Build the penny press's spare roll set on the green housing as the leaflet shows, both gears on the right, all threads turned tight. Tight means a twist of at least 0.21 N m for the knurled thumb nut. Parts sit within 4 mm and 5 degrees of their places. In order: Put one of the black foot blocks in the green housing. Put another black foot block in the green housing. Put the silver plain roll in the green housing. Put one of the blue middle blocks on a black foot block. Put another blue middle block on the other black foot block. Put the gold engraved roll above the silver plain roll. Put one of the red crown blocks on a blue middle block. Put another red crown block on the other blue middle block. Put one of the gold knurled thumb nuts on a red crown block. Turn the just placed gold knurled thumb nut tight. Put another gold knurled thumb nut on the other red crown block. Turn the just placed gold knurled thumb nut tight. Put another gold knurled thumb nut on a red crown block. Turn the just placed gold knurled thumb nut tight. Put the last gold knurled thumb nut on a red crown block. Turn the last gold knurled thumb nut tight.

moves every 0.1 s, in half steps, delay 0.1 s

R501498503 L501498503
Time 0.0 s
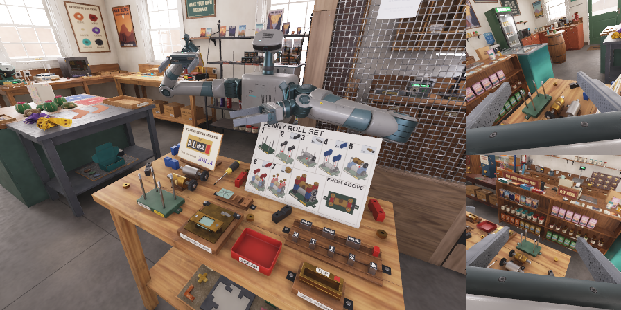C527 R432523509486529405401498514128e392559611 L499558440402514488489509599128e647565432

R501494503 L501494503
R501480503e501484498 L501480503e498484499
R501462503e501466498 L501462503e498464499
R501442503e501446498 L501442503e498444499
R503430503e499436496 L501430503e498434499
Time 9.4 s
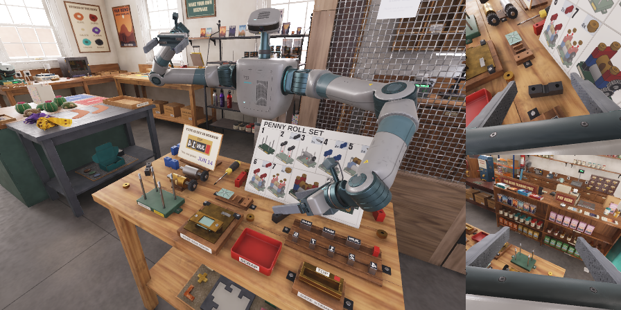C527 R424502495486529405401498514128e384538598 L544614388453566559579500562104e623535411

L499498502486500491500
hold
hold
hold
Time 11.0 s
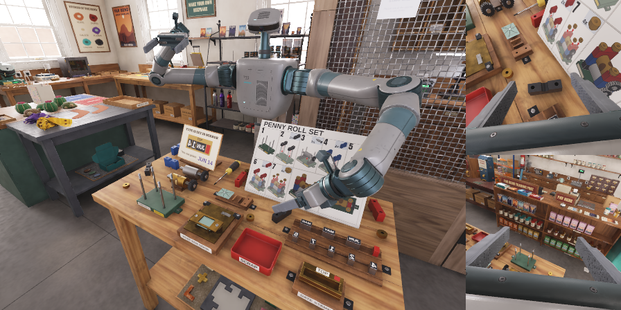C527 R424502495486529405401498514128e384538598 L544614388457572554579500562104e625533411

L490560516
L488568517
L489566515
L492554512
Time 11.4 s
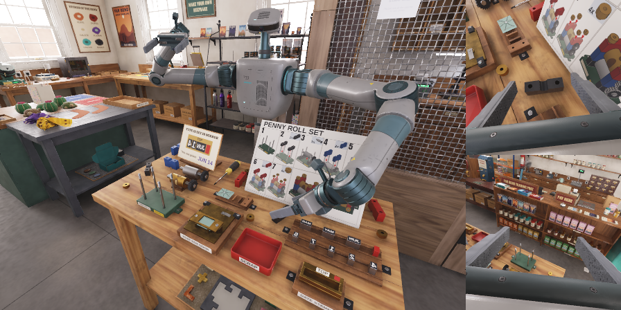C527 R424502495486529405401498514128e384538598 L542624391457572555578499562104e622537410

L495534509
hold
hold
hold
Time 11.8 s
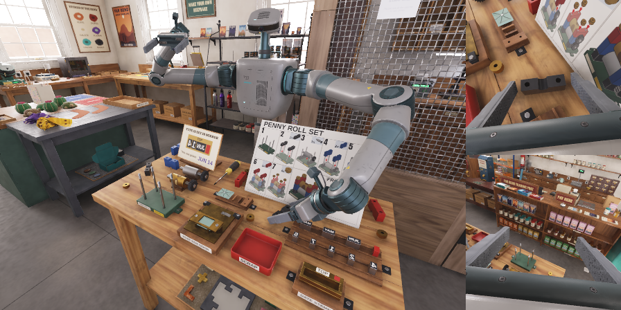C527 R424502495486529405401498514128e384538598 L542629391457572554578500562104e621539410

hold
R495524496503498499460 L501498503500500500460
R487554489504496499460 L501498503500500500460
R479590480507492498460 L501498503500500500460
R473616474509490499464 L499494502500500500490
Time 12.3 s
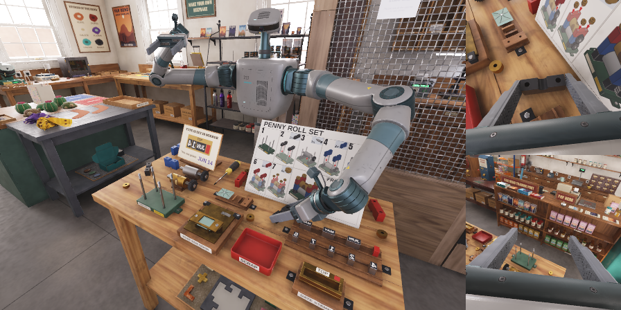C527 R423506494487531406401498513087e384543601 L542629391457572554578500562079e622539410

R470632471511488498500e520576560 L499470502500500500490
R469642468513488498500e522570560 L499442502500500500490
R469644468513488498500 L490408503500498500500
R469644468513488498500 L479388506
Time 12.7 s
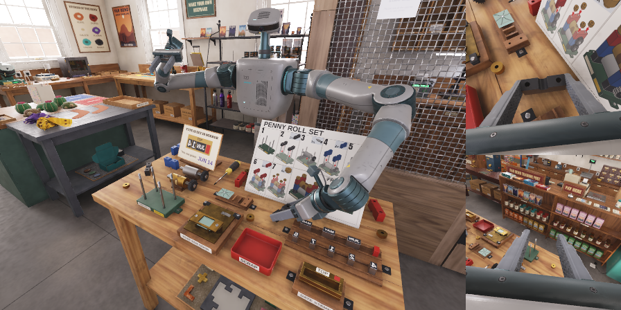C527 R418527488493536407400499507052e387554610 L542625391457572554578500562080e623536411

R469644468513488500500 L444396510502494501500
R467644468513486500500 L409416513502490501500e464464488
R465646467513488500500 L378440518502488501500e443468483
R465646467513488498500 L361452518499486502500e426472477
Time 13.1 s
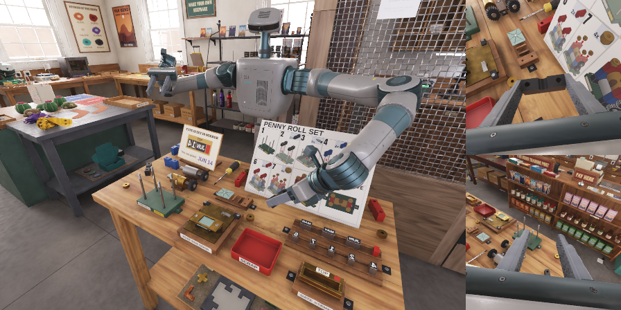C527 R413549483500543410400499499052e391563615 L533610392455572553576499565080e621530410

R466646469513488500500 L356458521499484502500e421478477
R468644470513488500500 L354460520499484502500e416478480
R469644468515488501500 L356462521499482502500e412480480
R469644468515488501500 L354462520499482502500e407480483
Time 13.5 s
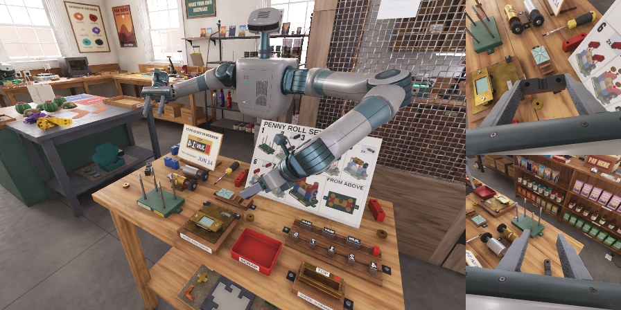C527 R408570478506548413400499493052e392569615 L513605395452572550571499570080e612527408

R467644468515488501500 L354462520499482502500e401478485
R467644468512488502500 L354462520499484502500e394476489
R470638471512488502500 L354462520499484502500
R471628473512490502500 L354462520499484502500
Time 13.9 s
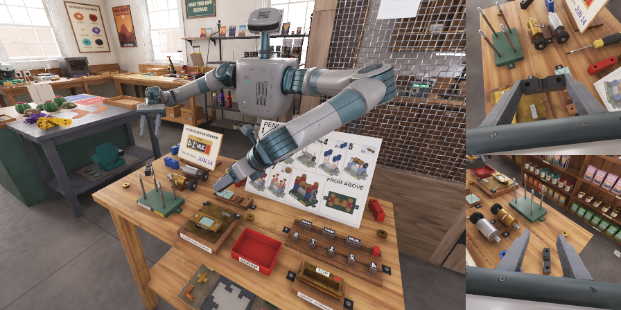C527 R402595472512555418401500485052e395579610 L487599398447572544564500577080e593522405

R476604477510490501500 L354462520499484502500
R483580482 L356462521499484502500
R491548490504496501500 L360464520500484500500e382484511
L367466518500484500500e385482516
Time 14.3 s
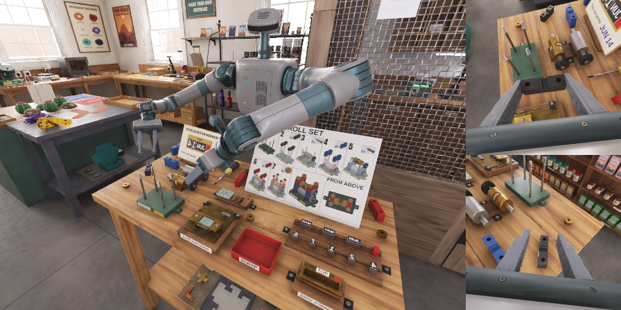C527 R398612468516559421402500480052e396585605 L464594401443572540557500582080e576519406

R500506500 L382472517499486502500e393488516
L397484516499490502500
L418498512
L435508510499496502500
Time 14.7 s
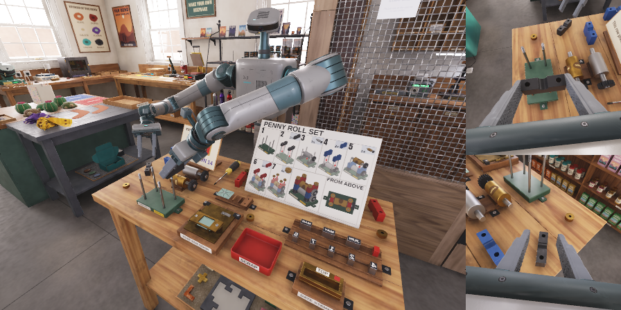C527 R398614468516560422402500480052e396585605 L445590403441572536551500586080e561517408

L460510505
hold
hold
hold
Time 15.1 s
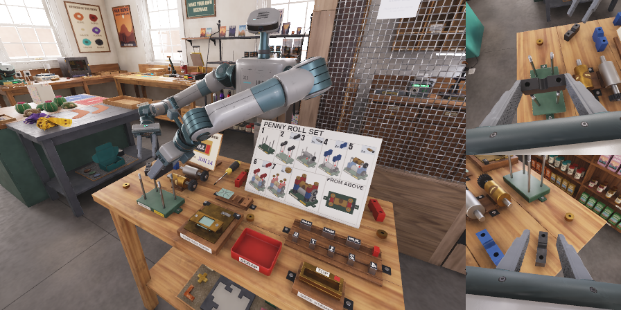C527 R398614468516560422402500480052e396585605 L438592404440572535550500587080e556519409

hold
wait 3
R504496501
R506494502 L504494499
hold
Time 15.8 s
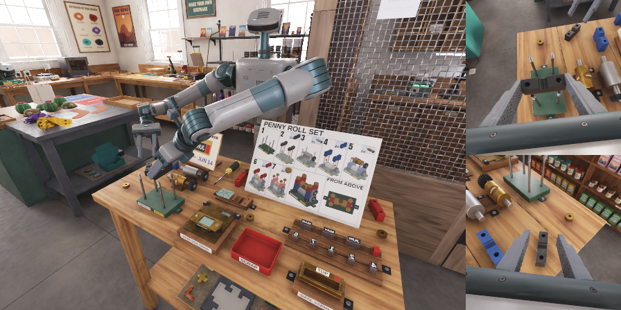C527 R398614468516560422402500480052e396585605 L438592404440572535550500587080e556519409

hold
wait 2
L509500499
L513504498
L516510495
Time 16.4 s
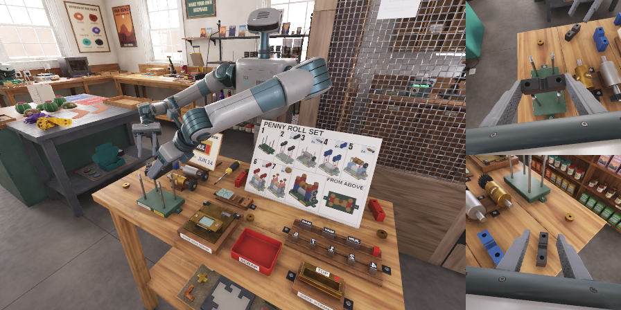C527 R398614468516560422402500480052e396585605 L438592404440572535550500587080e557519409

L516514495
L512520496
L507526498
L504542499
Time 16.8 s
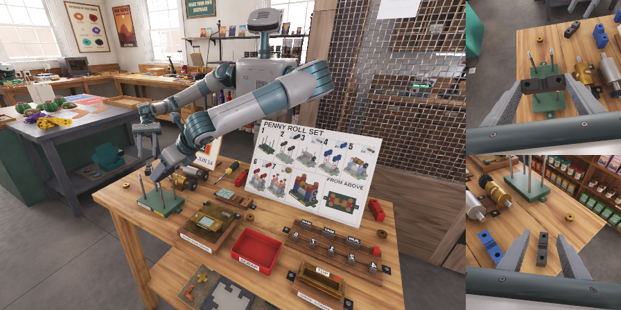C527 R398614468516560422402500480052e396585605 L440595403440572535550500586080e558522408

L504552501
L504544501
hold
hold
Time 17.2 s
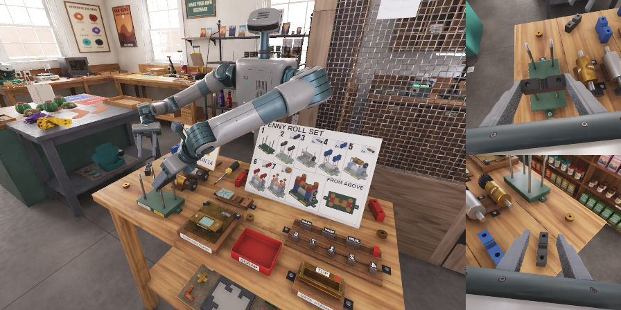C527 R398614468516560422402500480052e396585605 L440603403440572535550500586080e557526408

hold
L504496501501500498500
L504496501
hold
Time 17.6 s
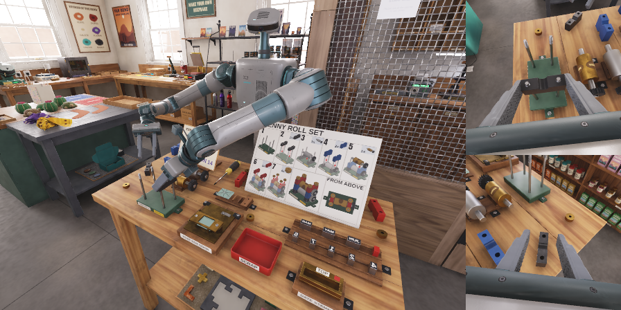C527 R398614468516560422402500480052e396585605 L440603403440572535550500586080e557526408

hold
L504524501
L504552501e485538501
L504582501e480558502
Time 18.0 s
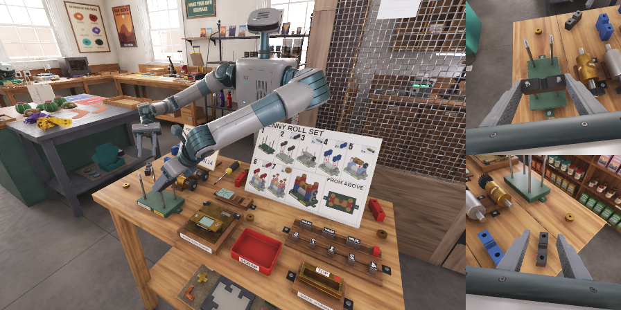C527 R398614468516560422402500480052e396585605 L440606403441572535550499586080e556528408

L504592501e480566502
R502498501e500502494 L504584501e482564504
Re498498493 L504566501e486552504
L504544501e488540504
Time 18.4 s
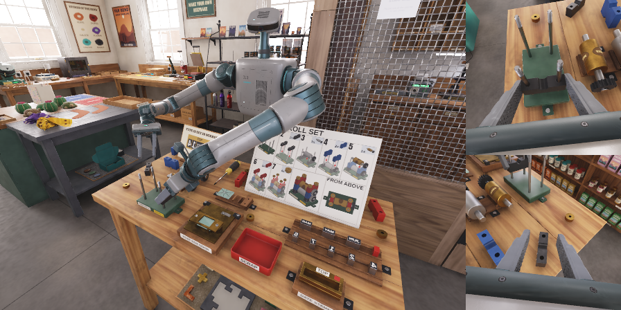C527 R398614468516560422402500480052e396585605 L440620403441572535550499586080e554537408

Re498498495 L504530501e490530503
L504516501e492518504
hold
hold
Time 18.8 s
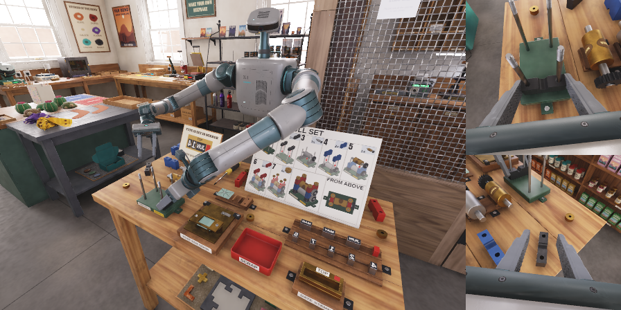C527 R398614468516560422402500480052e396584605 L440624403440572535550499587080e553540409

hold
hold
Re494494494
Re486476497
Re477456499
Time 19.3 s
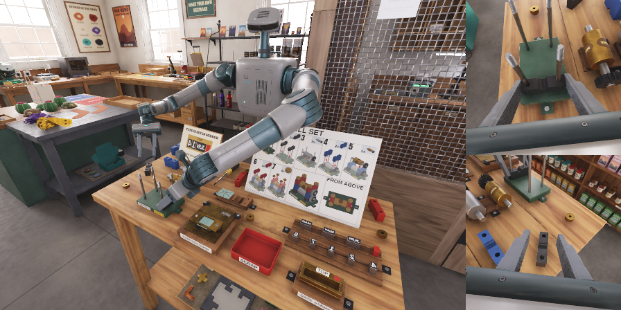C527 R398614468516560422402500480052e395583605 L440624403440572535550500587080e553540408

Re475444500
Re475440498
Re478442497
Re479444493
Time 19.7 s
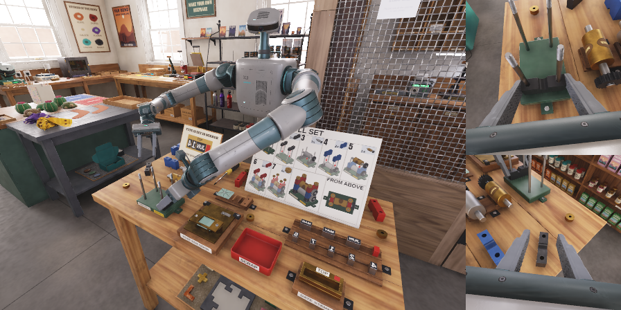C527 R398614468516560422402500480052e392574606 L440624403440572535550500587080e553540408

Re481448494
Re482448492
Re482446490
Re484448486
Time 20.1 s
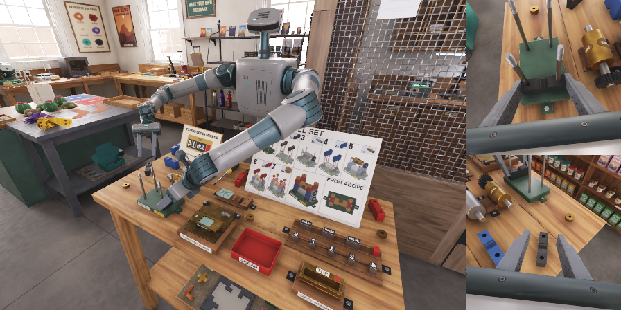C527 R398614468516560422402500480052e389565606 L440624403440572535550500587080e553540408

Re486450487
Re487454483
Re488454485
Re490460486
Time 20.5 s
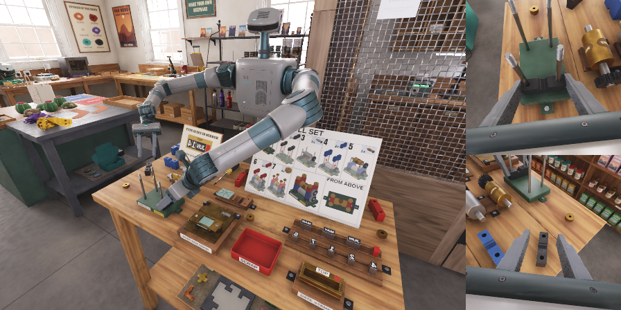C527 R398614468516560422402500480052e387557605 L440624403440572535550500587080e553540409

hold
hold
hold
hold
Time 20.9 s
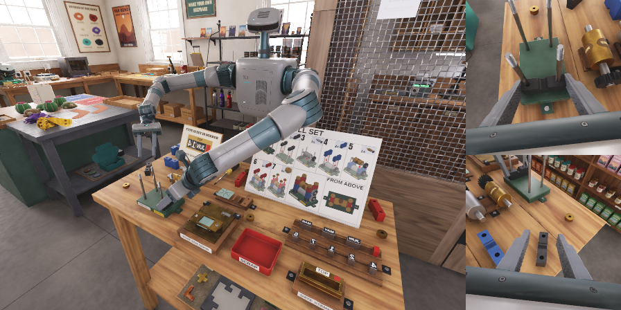C527 R398614468516560422402500480052e386553604 L440624403440572535550500587080e553540408

hold
R503516491 L502500501500500500524
R502532482502498501500
R502534482 L502498501e497520501
R502522488 L502498501e506532500
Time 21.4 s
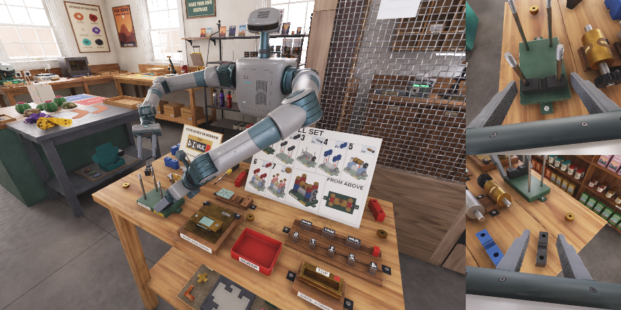C527 R398617467517560422402500479052e386555601 L440624403440572535550499587104e553541409

Le511544499
Le513552500
Le512554502
Le509556503
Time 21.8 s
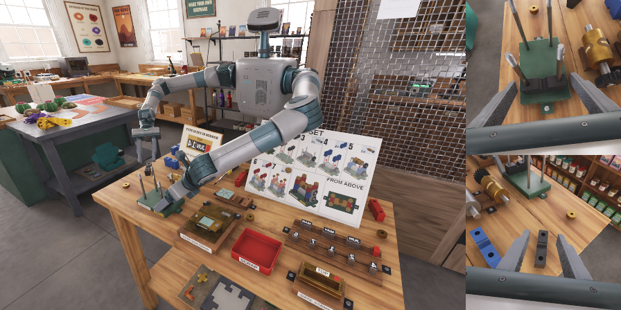C527 R398619465517561422402500479052e386556601 L440624403440572535550499586104e556547408

Le509558505
Le508560507
Le508560509
Le505560510
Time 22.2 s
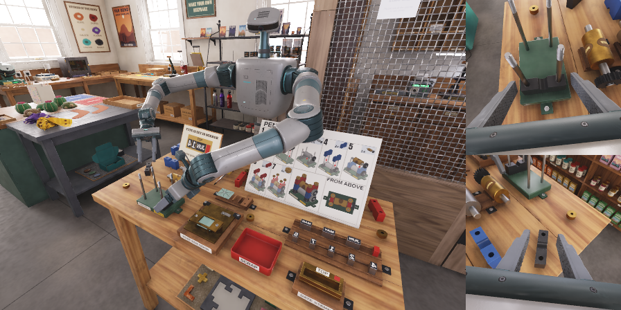C527 R398619465517561422402500479052e386556601 L440624403441572535550499586104e559555409

Le502562513
Le499560515
Le496560518
R503508497 L503492503e495552515
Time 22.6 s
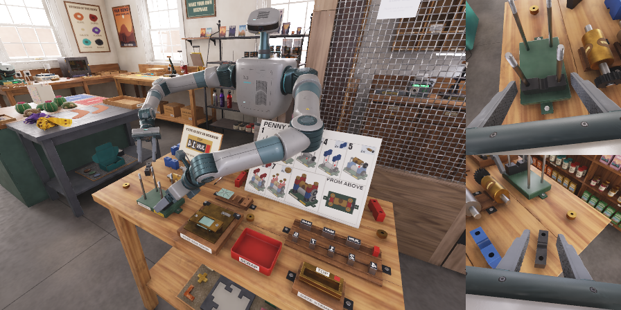C527 R398618465517560422402500479052e386556600 L440623403440572535550500587104e560564410

R504532489 L502472505
R505554480 L500444506
R500490500 L501510498500500500500e494494500
hold
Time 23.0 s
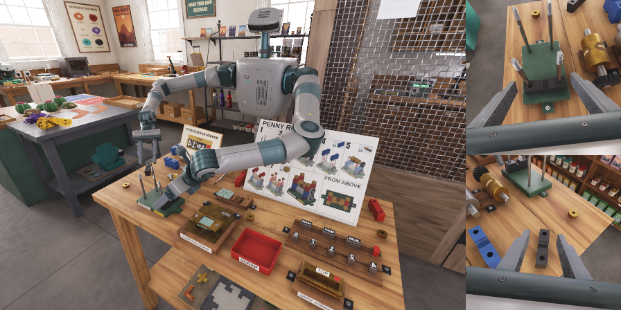C527 R398624464517561422402500479052e386559598 L441618403440572534550500587104e560565410

R499458510
hold
hold
L502496501500500500500
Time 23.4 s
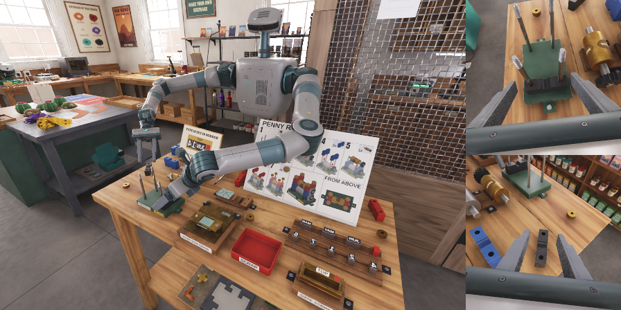C527 R398619466517561422402500479052e386556600 L440622402440572534550501587104e560565411

L502496501e495482496
Le496474494
L504502499
hold
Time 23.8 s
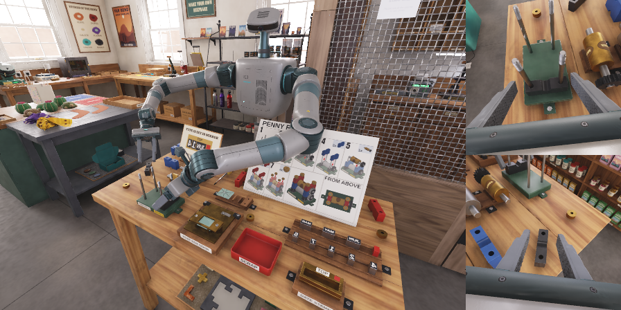C527 R397619466517560422402500479052e386556600 L440621402440573534550501587104e560562410

hold
hold
hold
L502498501
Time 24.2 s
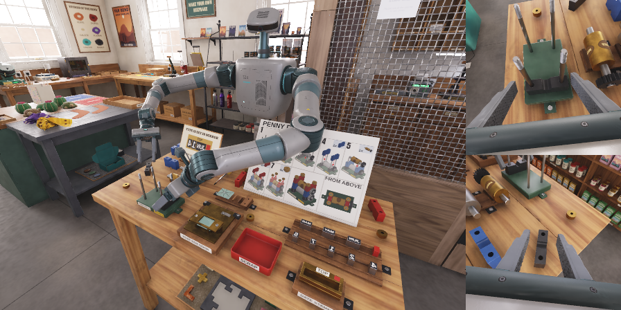C527 R398619465517561422402500479052e386556600 L440621401440572534550501587104e560561410

L502498501
hold
L504496501
R503500499e500498494 L504492501e493496502
Re501494492 L504482501e493486502
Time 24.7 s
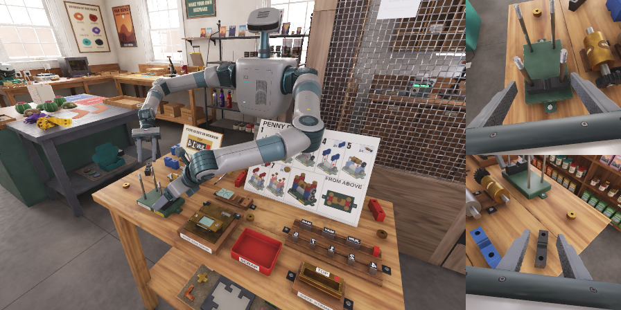C527 R398619465517561422402500479052e386556600 L440621401440572534550501587104e560561410

Re501486490 L504472501e493476502
Re502482488 L502460501e492466504
Re503476486 L504454501e492458504
Re503474484 L502448501e492452504
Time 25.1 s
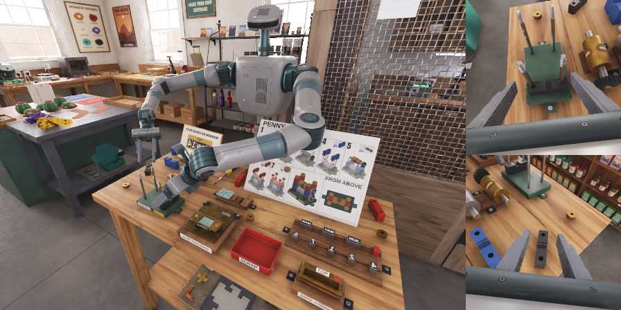C527 R398619465517561422402500479052e386553600 L440617401440572534550501587104e560556410

Re503472484 L504446501e492450504
Re504474482 L502446501e492448504
Re505474485 L502446501e492450504
Re505476485 L504450501e492452504
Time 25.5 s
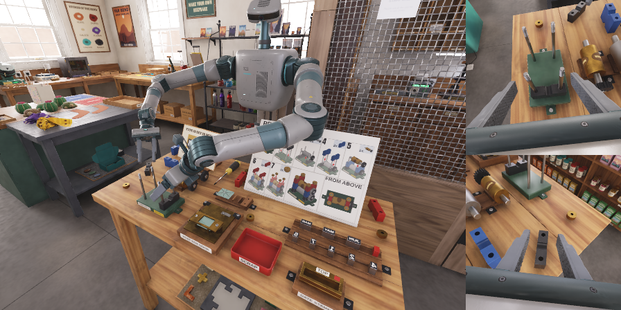C527 R398619465517561422402500479052e387548598 L440608401440572534550501587104e560548410

Re505478485 L504454501e492458504
R504498501 L504462501e495464502
Re502488488 L502470501e493476502
Le492488504
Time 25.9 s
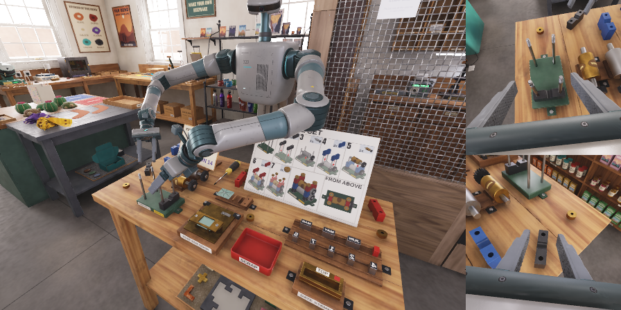C527 R398619465517560422402500479052e387545597 L440602401440572534550501587104e560541410

hold
hold
hold
hold
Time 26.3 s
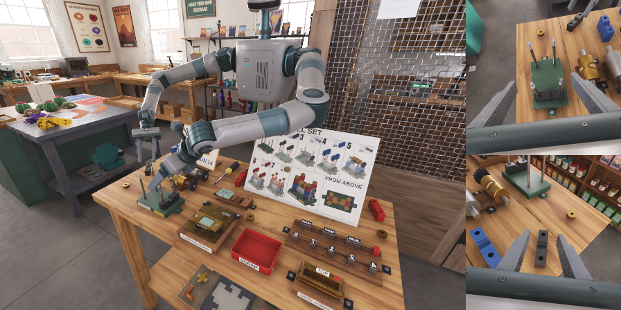C527 R398619465517561422402500479052e387544596 L440600401440572534550501587104e560540410

R503510497506500502500 L506470500499494502500
R503524491511500504500 L510442495501486503500
R505538485518500504500 L522412484501464504500
R508546484521500505500 L532400475502446507500
